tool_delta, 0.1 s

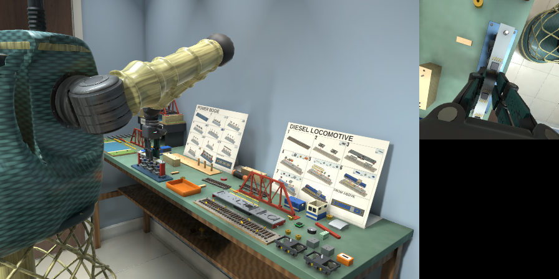R -258 437 1533, 0 100 0, -79 0 -62, 23. Base. Camera 529, 1 22 97, 100 -3 0

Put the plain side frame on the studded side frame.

R500500500500500500490 B500500500
